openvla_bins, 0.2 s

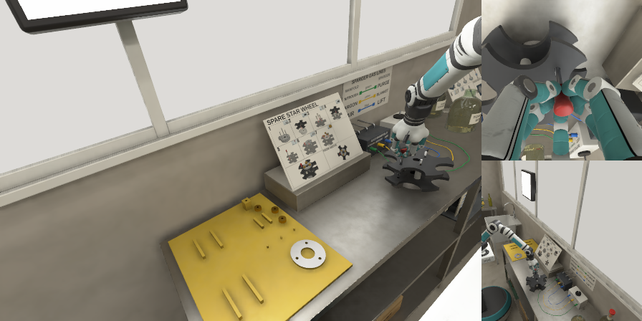R 622 -34 904, 25 67 70, 4 -73 69, 13, tips 0 -15 146, 14 -6 147, 8 12 146, -9 10 146, -13 -5 147. Base. Camera 1489, -16 -86 -48

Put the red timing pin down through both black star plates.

129 131 130 128 128 128 0 128 128 128 128 128 128 128 128 128 128 128 128 128 128 128 128 128 128
